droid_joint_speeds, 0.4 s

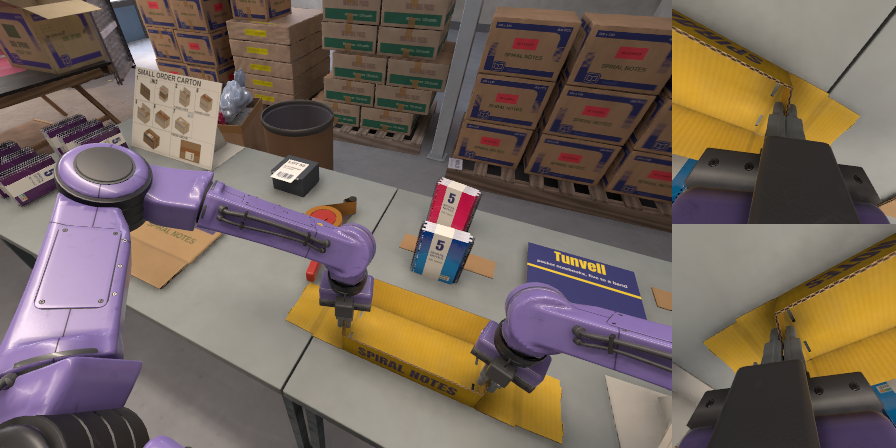R joints 110 33 56 110 -59 -75 -73, 449 -110 51, 0 0 -100, 28 96 0, 7. L joints 113 43 52 114 -61 -77 -77, 445 173 53, -1 1 -100, -31 95 1, 4. Torso joints 695. Base. Head 26 43. Camera 125 36 637, 66 32 -68, 44 -90 0

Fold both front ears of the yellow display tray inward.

[-0.24, -0.10, 0.29, -0.04, -0.06, -0.22, -1.56, 0.92, -0.21, -0.12, 0.27, 0.00, -0.05, -0.16, -1.53, 0.92, -0.002, 0.000, 0.000, 0.000, 0.00, 0.00]
